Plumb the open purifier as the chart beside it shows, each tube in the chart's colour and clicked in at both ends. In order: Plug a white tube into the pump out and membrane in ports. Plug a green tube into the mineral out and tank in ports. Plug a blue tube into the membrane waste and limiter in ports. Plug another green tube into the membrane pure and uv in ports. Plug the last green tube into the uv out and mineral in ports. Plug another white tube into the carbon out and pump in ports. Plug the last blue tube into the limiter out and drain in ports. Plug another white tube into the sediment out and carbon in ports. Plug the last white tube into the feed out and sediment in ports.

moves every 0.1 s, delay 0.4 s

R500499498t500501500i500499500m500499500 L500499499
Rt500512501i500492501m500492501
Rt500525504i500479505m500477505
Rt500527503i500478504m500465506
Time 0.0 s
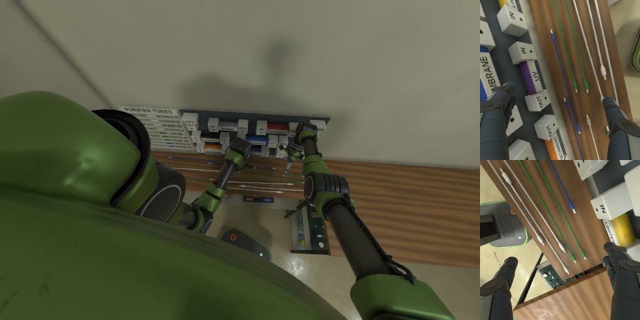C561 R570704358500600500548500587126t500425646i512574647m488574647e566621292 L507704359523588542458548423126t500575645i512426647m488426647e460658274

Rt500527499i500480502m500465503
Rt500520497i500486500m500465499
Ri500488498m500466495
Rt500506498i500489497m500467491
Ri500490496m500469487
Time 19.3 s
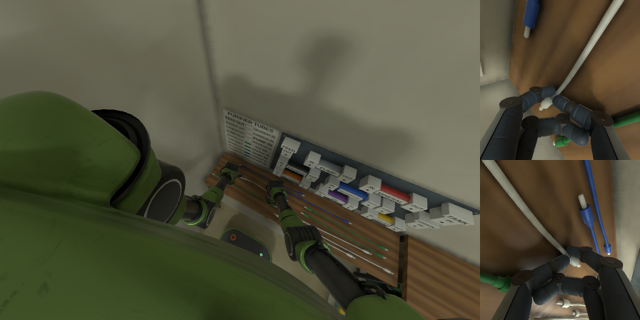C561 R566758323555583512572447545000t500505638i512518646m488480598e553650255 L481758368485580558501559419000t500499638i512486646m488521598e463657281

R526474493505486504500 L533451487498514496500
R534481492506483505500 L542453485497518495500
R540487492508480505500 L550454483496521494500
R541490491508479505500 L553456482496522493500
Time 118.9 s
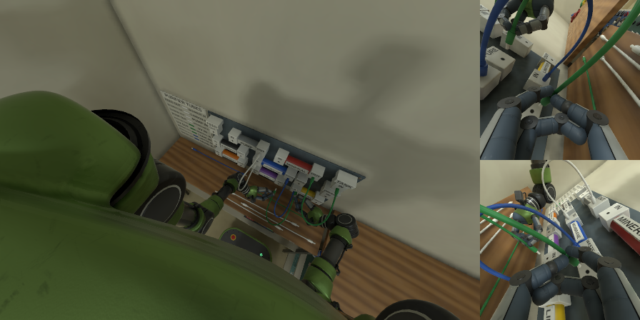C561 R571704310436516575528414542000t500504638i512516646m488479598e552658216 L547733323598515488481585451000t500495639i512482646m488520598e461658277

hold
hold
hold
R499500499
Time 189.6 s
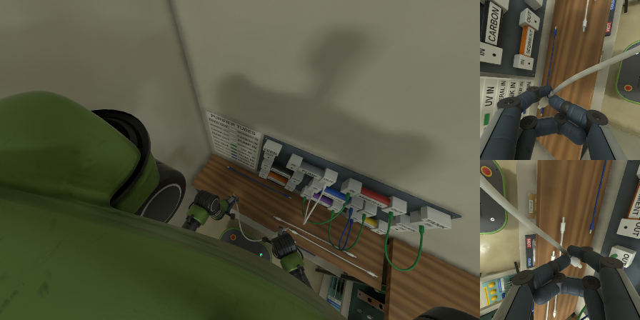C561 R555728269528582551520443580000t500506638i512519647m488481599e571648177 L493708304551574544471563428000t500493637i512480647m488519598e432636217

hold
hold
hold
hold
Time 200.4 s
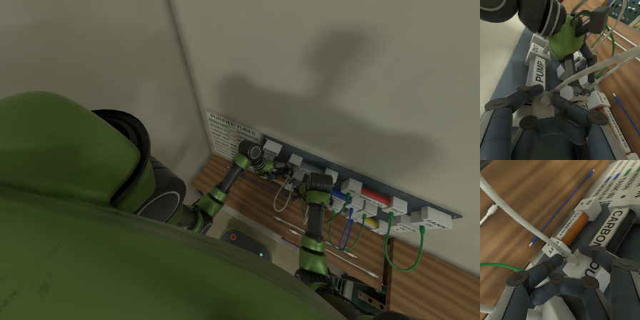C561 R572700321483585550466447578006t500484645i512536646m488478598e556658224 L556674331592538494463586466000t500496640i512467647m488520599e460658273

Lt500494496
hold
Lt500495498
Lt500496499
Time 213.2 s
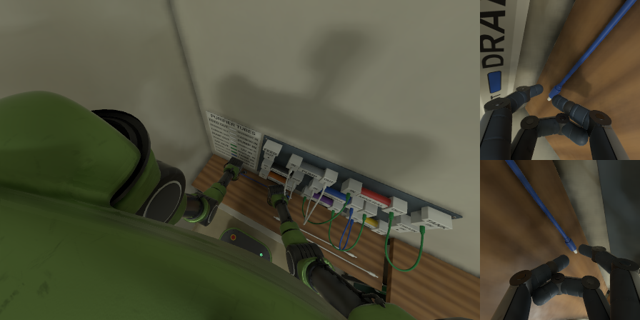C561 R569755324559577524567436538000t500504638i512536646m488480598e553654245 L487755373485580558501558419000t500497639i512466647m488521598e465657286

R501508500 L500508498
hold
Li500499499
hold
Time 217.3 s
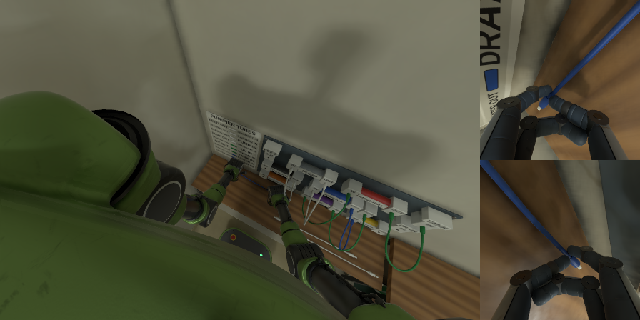C561 R568753321559577525567437539000t500506637i512519647m488480598e553656238 L486752370485580557501558419000t500493636i512480647m488520598e462658280

R477495450500498500500 L476491446501501500500
R481499448500496501500 L482492446500503499500
R490503448499491501500 L493491447500506497500
R499506450498487501500 L505488449499510494500
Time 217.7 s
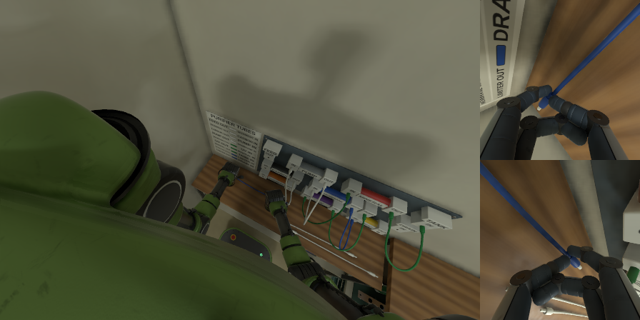C561 R562746311559577525567436539000t500506637i512519647m488480598e554658224 L479746357485581557501558419000t500493636i512480647m488520598e455658263

R508510453497482502500 L519484450499513492500
R515512457497478503500 L529481451498516490500
R519512460497476503500 L537480451497518489500
R521511464497475504500 L541479451497520488500
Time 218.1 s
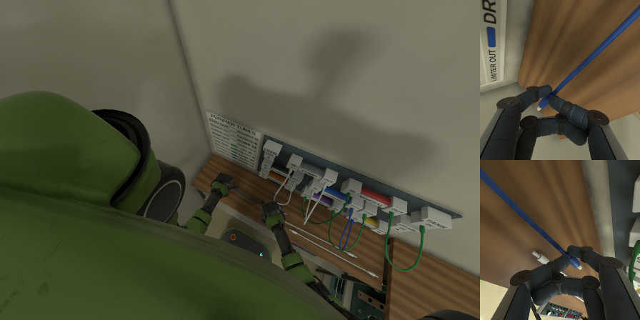C560 R556746296557577527565437543000t500506637i512519647m488480598e558658210 L474743341488581558499558419000t500493636i512480647m488520598e448654248

R521509467496475505500 L543478451496520487500
R520508469496476506500 L544478451495520487500t500504505
R517505471497476506500 L545478452495520487500t500507508
R515503472498477507500 L545479452494520488500t500509509
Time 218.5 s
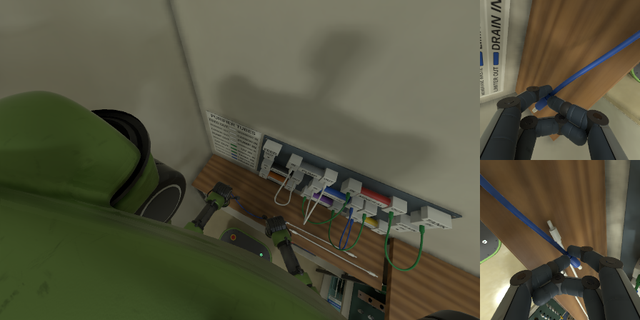C560 R560749283547580537555440559000t500506637i512519647m488480598e560655196 L483737326506582557491557418000t500490633i512480647m488520598e437650240

R512500474499478508500 L544479454494520488500t500508509
R510499475500480508500 L543480455494519489500t500504506
R507498478500482507500 L538482460495517490500t500493497
R505498482501485506500 L533486466495514492500
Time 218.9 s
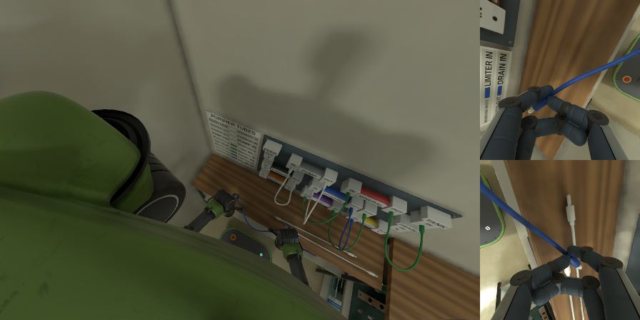C560 R566752273531584544541446574000t500506637i512519647m488480598e554652186 L497731311528582549481555419000t500493636i512482648m488520598e425646242

R503499488500490504500 L522491477
R501499493 L512495488498505497500
L505498495
R500500499500499500500
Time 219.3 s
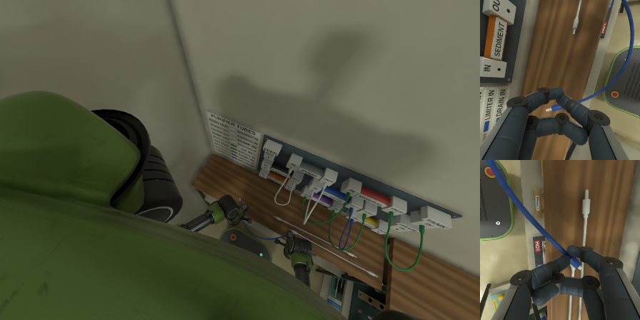C560 R569752266514586549529449581000t500506637i512519647m488480598e543650183 L511724297546581537471553420000t500501644i512497642m488521598e418646250

hold
hold
hold
hold
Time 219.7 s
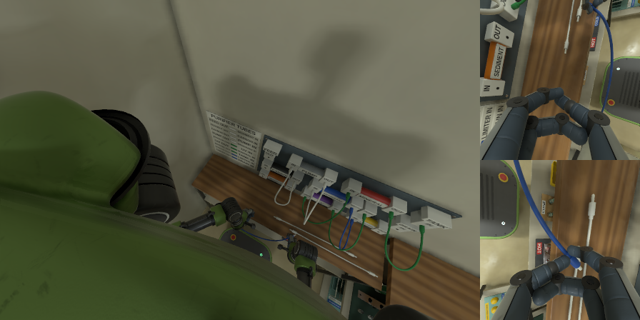C560 R569751264508586550525450583000t500506637i512519647m488480598e540650183 L515723292551580533469552421000t500500643i512497641m488521598e417646253

R501500500 L500500501
R501500501
hold
hold
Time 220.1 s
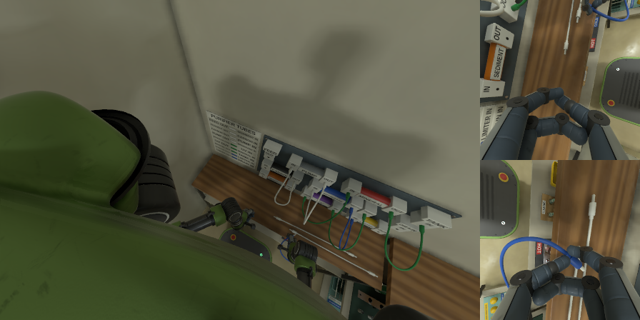C560 R569751264508586550524450583000t500506637i512519646m488480598e540650183 L515723292551580532469552421000t500500643i512497641m488521598e417646253

hold
hold
hold
hold
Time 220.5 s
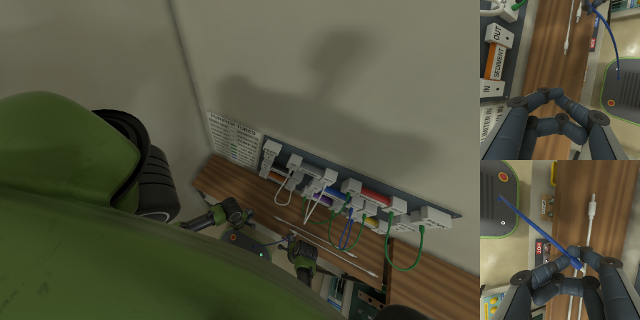C560 R570751264508586550525450583000t500506637i512519646m488480598e540650183 L515723292551580532469552421000t500500643i512497641m488521598e417646252

hold
hold
hold
hold
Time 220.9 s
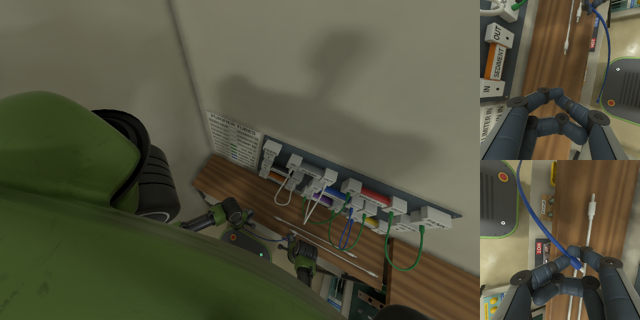C560 R570751264508586550525450583000t500506637i512519646m488480598e540650183 L515723292551580532469552421000t500500643i512497641m488521598e417646252

hold
hold
hold
hold
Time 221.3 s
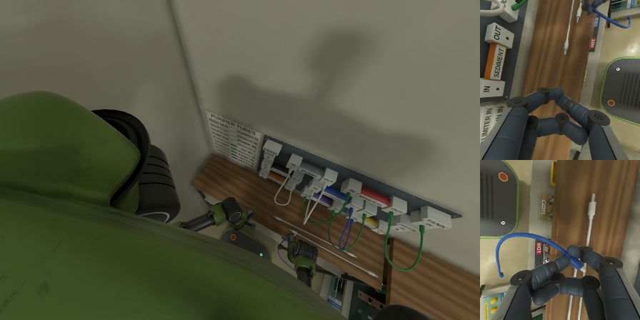C560 R570751264508586550524450583000t500506637i512519646m488480598e540650183 L515723292551580532469552421000t500500643i512497641m488521598e417646252

hold
hold
hold
hold
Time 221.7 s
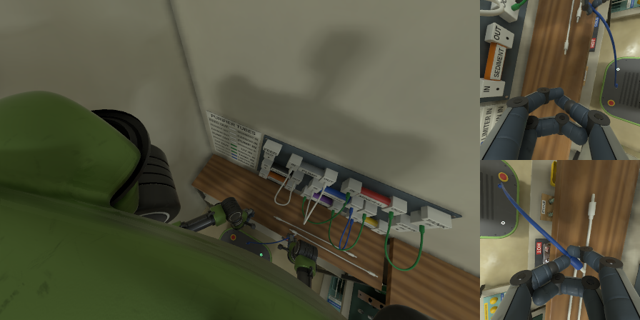C560 R570751264508586550525450583000t500506637i512519646m488480598e540650183 L515723292551580532469552421000t500500643i512497641m488521598e417646252

hold
hold
hold
hold
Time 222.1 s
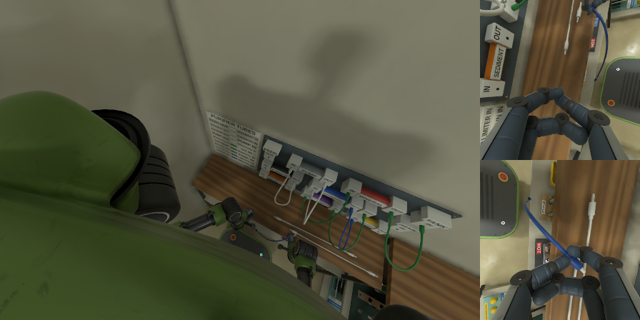C560 R570751264508586550525450583000t500506637i512519646m488480598e540650183 L515723292551580532469552421000t500500643i512497641m488521598e417646252

hold
hold
hold
hold
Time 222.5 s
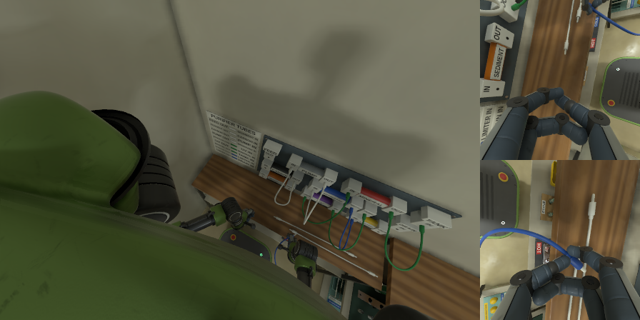C560 R570751264508586550524450583000t500506637i512519646m488480598e540650183 L515723292551580532469552421000t500500643i512497641m488521598e417646252

hold
hold
hold
hold
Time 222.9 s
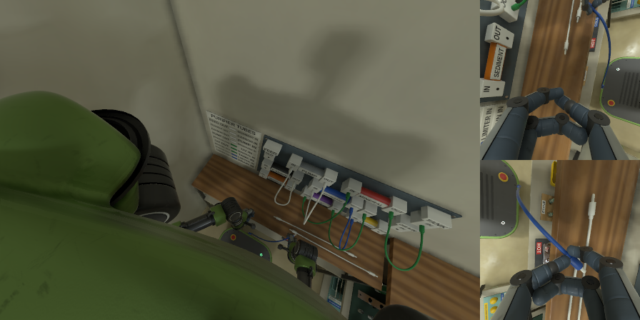C560 R570751264508586550525450583000t500506637i512519646m488480598e540650183 L515723292551580532469552421000t500500643i512497641m488521598e417646252

hold
hold
hold
hold
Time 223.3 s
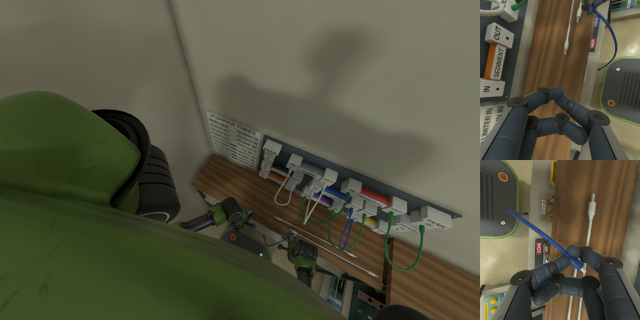C560 R570751264508586550525450583000t500506637i512519646m488480598e540650183 L515723292551580532469552421000t500500643i512497641m488521598e417646252

hold
hold
hold
hold
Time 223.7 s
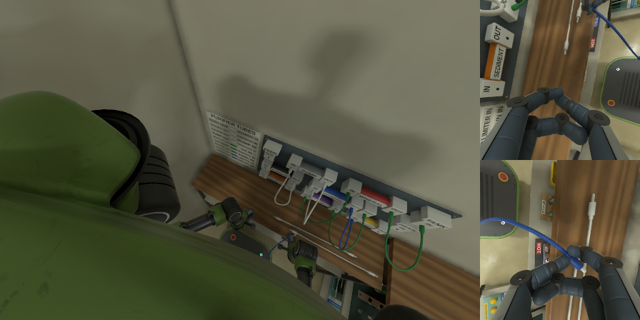C560 R570751264508586550525450583000t500506637i512519646m488480598e540650183 L515723292551580532469552421000t500500643i512497641m488521598e417646252

hold
hold
hold
hold
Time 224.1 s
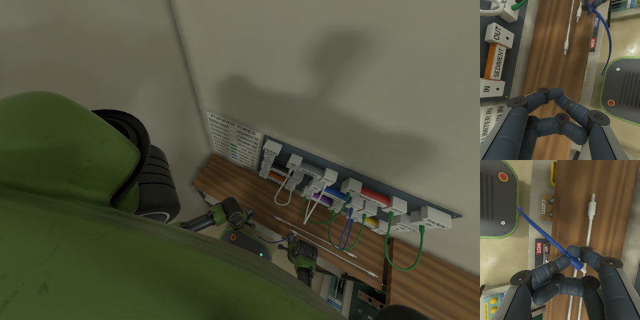C560 R570751264508586550525450583000t500506637i512519646m488480598e540650183 L515723292551580532469552421000t500500643i512497641m488521598e417646252

hold
hold
hold
hold
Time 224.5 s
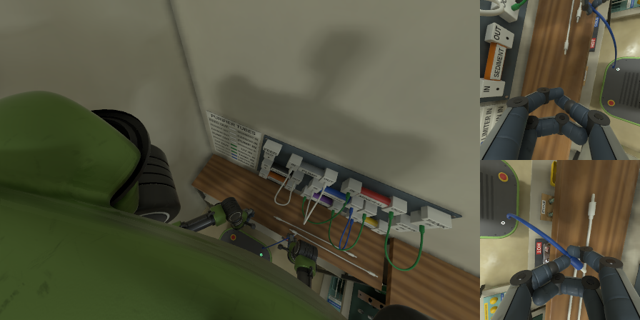C560 R570751264508586550525450583000t500506637i512519646m488480598e540650183 L515723292551580532469552421000t500500643i512497641m488521598e417646252

hold
hold
hold
hold
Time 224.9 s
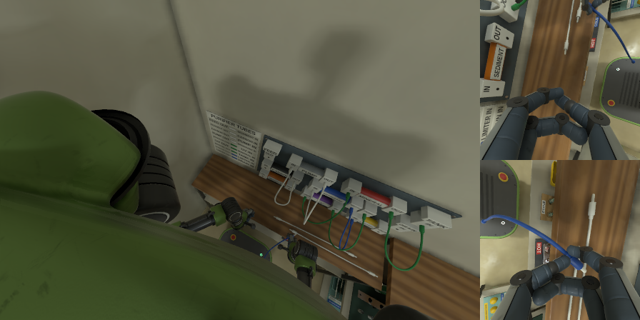C560 R570751264508586550525450583000t500506637i512519646m488480598e540650183 L515723292551580532469552421000t500500643i512497641m488521598e417646252

hold
hold
hold
hold
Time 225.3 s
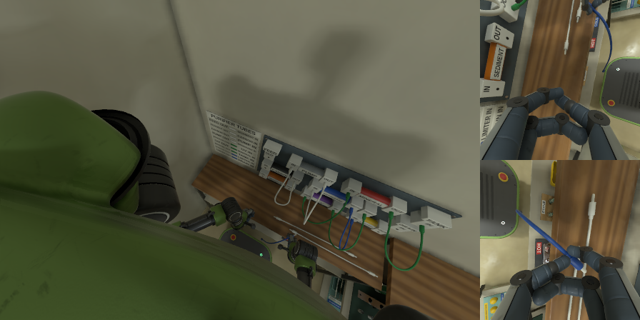C560 R570751264508586550525450583000t500506637i512519646m488480598e540650183 L515723292551580532469552421000t500500643i512497641m488521598e417646252

hold
hold
hold
hold
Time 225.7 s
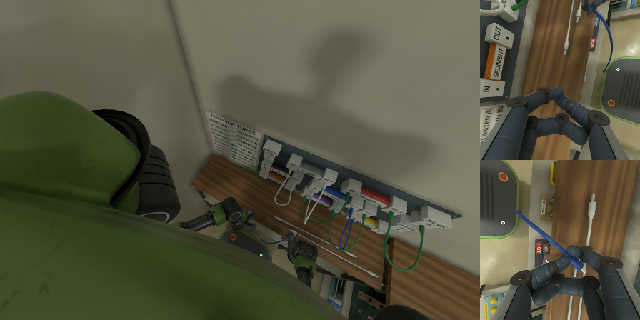C560 R570751264508586550525450583000t500506637i512519646m488480598e540650183 L515723292551580532469552421000t500500643i512497641m488521598e417646252

hold
hold
hold
hold
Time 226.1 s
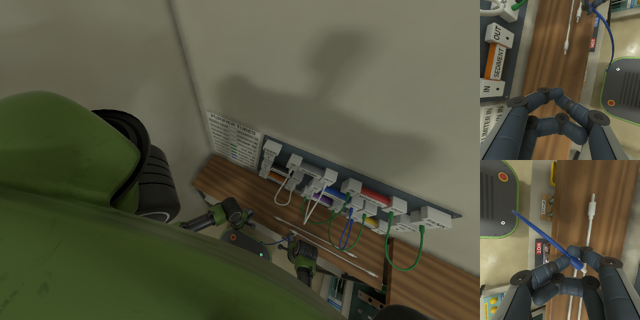C560 R570751264508586550525450583000t500506637i512519646m488480598e540650183 L515723292551580532469552421000t500500643i512497641m488521598e417646252

hold
hold
hold
hold
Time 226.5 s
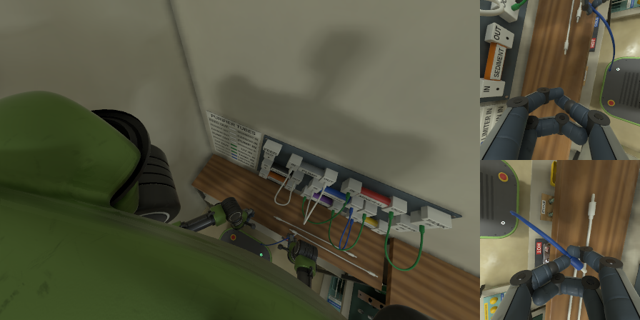C560 R570751264508586550525450583000t500506637i512519646m488480598e540650183 L515723292551580532469552421000t500500643i512497641m488521598e417646252

hold
hold
hold
hold
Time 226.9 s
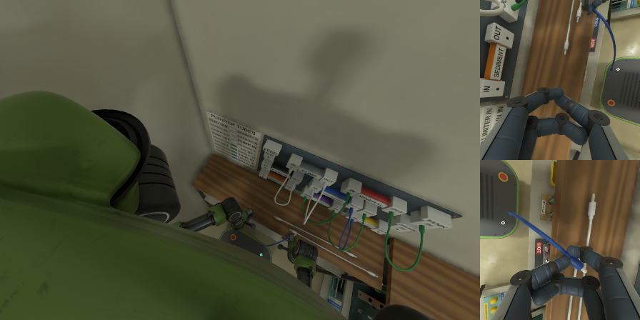C560 R570751264508586550525450583000t500506637i512519646m488480598e540650183 L515723292551580532469552421000t500500643i512497641m488521598e417646252

hold
hold
hold
hold
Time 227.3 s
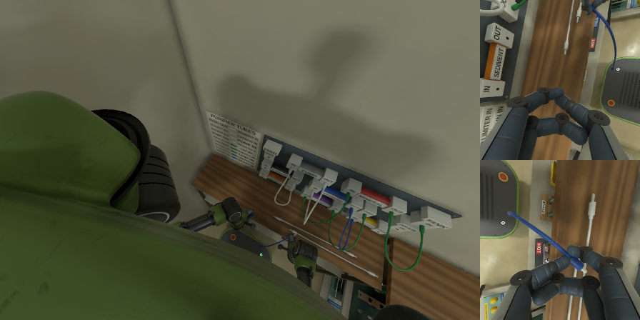C560 R570751264508586550525450583000t500506637i512519646m488480598e540650183 L515723292551580532469552421000t500500643i512497641m488521598e417646252

hold
hold
hold
hold
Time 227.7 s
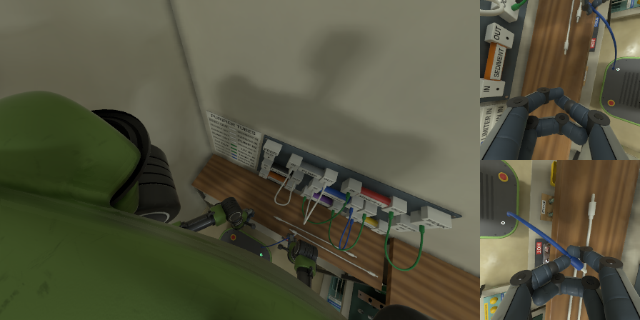C560 R570751264508586550525450583000t500506637i512519646m488480598e540650183 L515723292551580532469552421000t500500643i512497641m488521598e417646252

hold
hold
hold
hold
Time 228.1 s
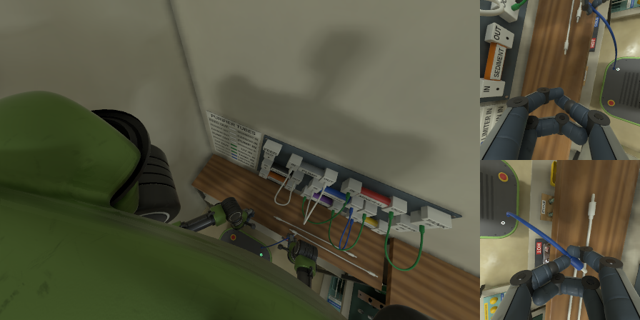C560 R570751264508586550525450583000t500506637i512519646m488480598e540650183 L515723292551580532469552421000t500500643i512497641m488521598e417646252

hold
hold
hold
hold
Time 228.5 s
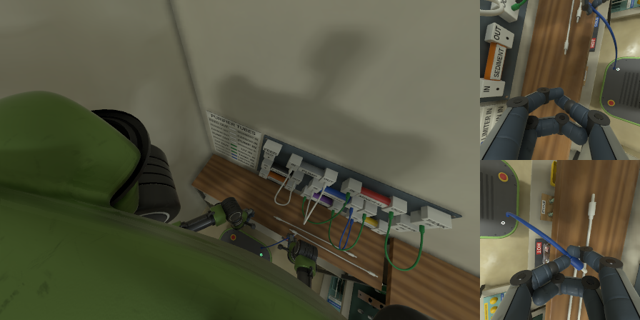C560 R570751264508586550525450583000t500506637i512519646m488480598e540650183 L515723292551580532469552421000t500500643i512497641m488521598e417646252

hold
Lt500503500i500495505
Lt500496496i500476505
hold
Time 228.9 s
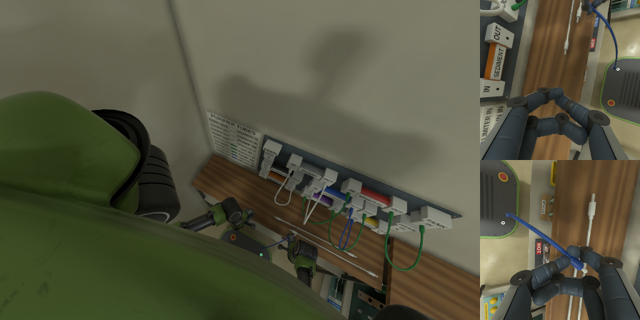C560 R570751264508586550525450583000t500506637i512519646m488480598e540650183 L515723292551580532469552421000t500500643i512497641m488521598e417646252

Li500478502
Lt500497498i500485500
hold
hold
hold
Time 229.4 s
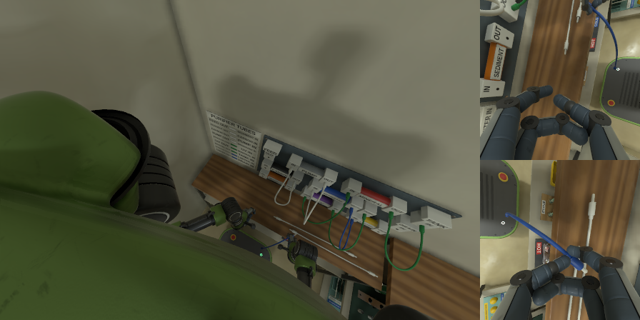C560 R570751264508586550525450583000t500506637i512519646m488480598e540650183 L515723292551580532469552421000t500498640i512475647m488521598e417646252

hold
R495492500503502500500 L491503500500497502500
R490484501505504500500 L481506499500494504500
R483474502509507499500 L469510498500490506500
R479467503511509499500 L461512496500487508500
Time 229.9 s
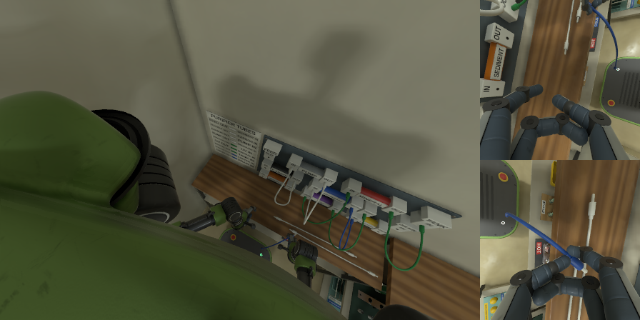C560 R570751264508586550525450583000t500506637i512519646m488480598e540650183 L515723292551580532469552421000t500497639i512466646m488521598e417646252

R476462504513511498500 L455515496500485509500
R474459504514511498500 L452516496501484510500
R473458506514511498500 L452516497501483510500
R473458507514511499500 L454515497501484510500
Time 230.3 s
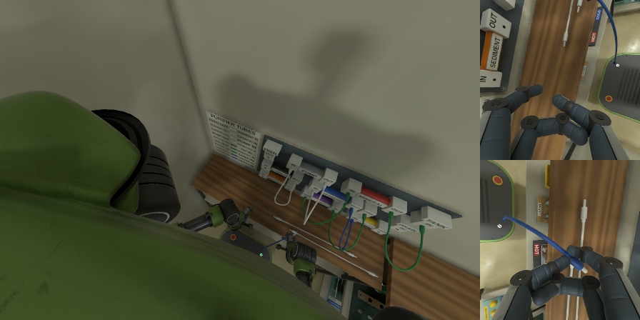C560 R566745264512582555529444578000t500506637i512519646m488480598e543647176 L507725292544582536473551418000t500497639i512466646m488521598e414644251

R472459509514511499500 L458514498500485509500
R470459510513511499500 L461514498500486509500
R467458512513511499500 L464513499500487508500
R465456514513511499500 L465512499500488508500
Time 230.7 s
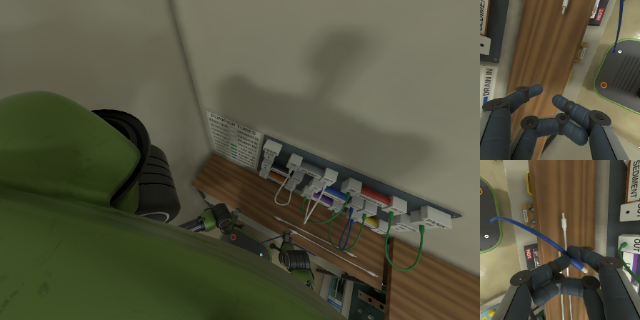C560 R558732267522573564535432565000t500506637i512519646m488480598e563641166 L492730292528586543482549415000t500497639i512466646m488521598e409640249

R462455516514511499500 L467511499500489507500
R461454517514511499500 L467511498500489507500
R461454518513511499500 L468511498500489507500
R461453518513511499500 L468511498500489506500
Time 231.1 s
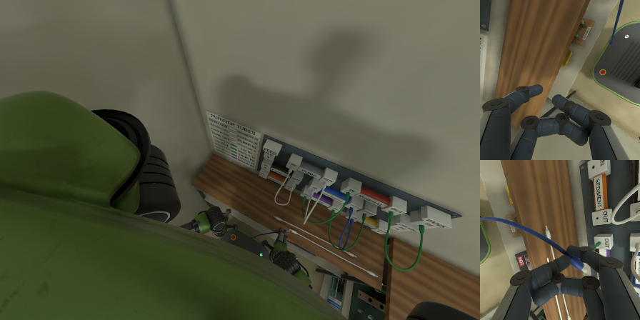C560 R549719270531563571541424550000t500506637i512519646m488480598e589641177 L480735291514588546490548413000t500497639i512466646m488521598e406637245

R462453518513511499500 L469511499500489506500
R462453518513511498500 L469511499501489507500
R463454518513511498500 L471510499501490507500
R463456519513511498500 L472509499500491506500
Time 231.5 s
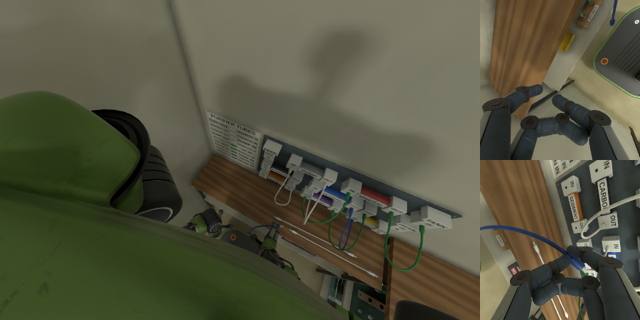C560 R536703277541551575545417532000t500506637i512519646m488480598e594646194 L469738290501588547498547412000t500497639i512466646m488521598e409636238

R463459520513511498500 L476508499500492505500
R463462520512510498500 L481506499500493504500
R465466520512510498500 L487504498
R465469520512510498500 L492503499500497502500
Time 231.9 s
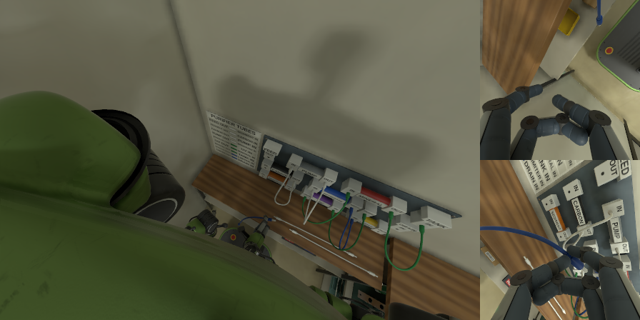C560 R526690282550541576546413517000t500506637i512519646m488480598e584653205 L460741290491588547504548412000t500497639i512466646m488521598e418635226

R465472521512510498500
R465473521512509498500
R466474522511509499500
R466474522511509499500
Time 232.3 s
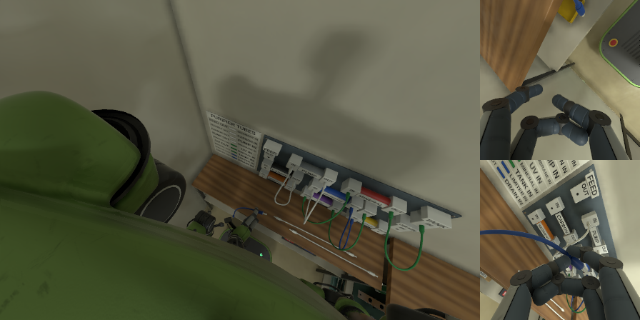C560 R515679288559530575545411500000t500506637i512519646m488480598e568657214 L455743290485587547507548413000t500497639i512466646m488521598e430635218

R467475521511509499500
R468475521511509498500
R472477521510508498500
R477480521509507499500
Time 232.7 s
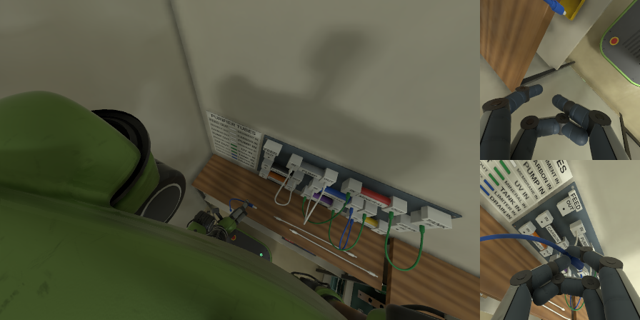C560 R504670295567520571542411485000t500506637i512519646m488480598e553658220 L455743290484587546508548413000t500497639i512466646m488521598e431635218

R485485521507505499500
R493490520
R500494520
R505497519
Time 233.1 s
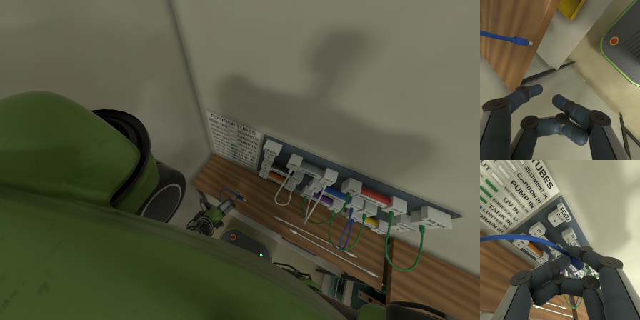C560 R495663301574511566538412471000t500506637i512519646m488480598e539656226 L455743290484587546508548413000t500497639i512466646m488521598e431635218

R507498519
R508499519
R508500519
R508500518
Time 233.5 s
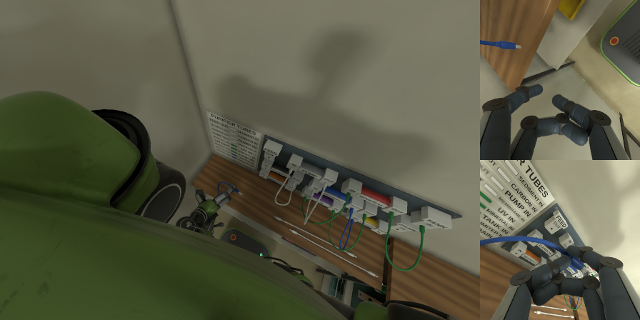C560 R494660308576508565537413467000t500506637i512519646m488480598e534655229 L455743290484587546508548413000t500497639i512466646m488521598e431635218

R507500516
R506500514
R505500510
hold
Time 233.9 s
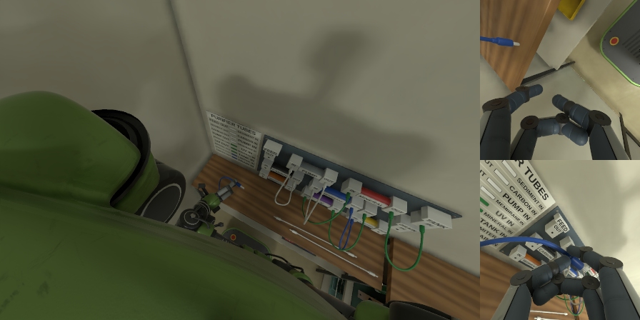C560 R495660313576508565537413467000t500506637i512519646m488480598e534655230 L455743290484587546508548413000t500497639i512466646m488521598e431635217

hold
hold
hold
hold
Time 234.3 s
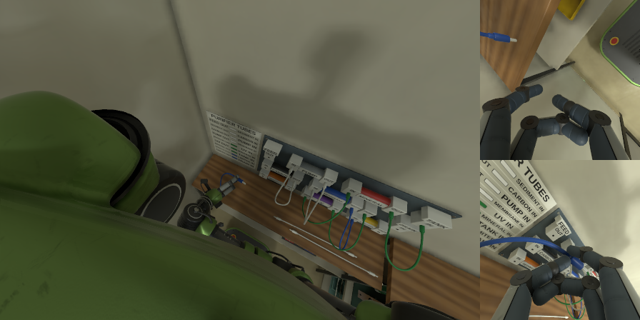C560 R497660317576508565537413467000t500506637i512519646m488480598e534655231 L455743289484587546508548413000t500497639i512466646m488521598e431635217

hold
L501499499
R501499499
hold
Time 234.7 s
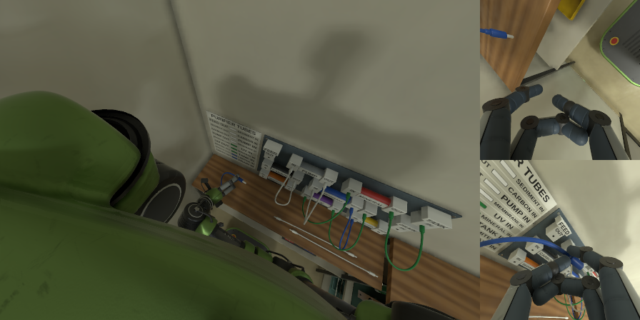C560 R497660317576508565537413467000t500506637i512519646m488480598e534655232 L455743290484587546508548413000t500497639i512466646m488521598e431635217

hold
hold
hold
hold
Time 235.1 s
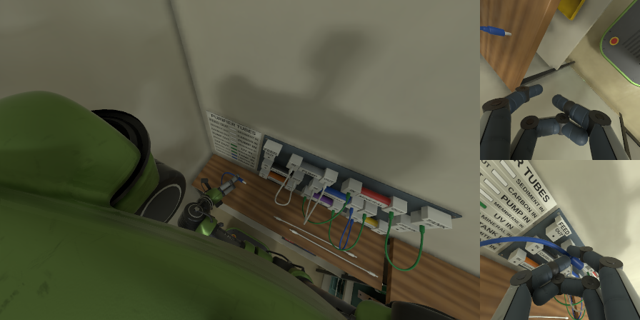C560 R497660317576508565537413467000t500506637i512519646m488480598e534655231 L455743289484587546508548413000t500497639i512466646m488521598e430635218

hold
hold
hold
hold
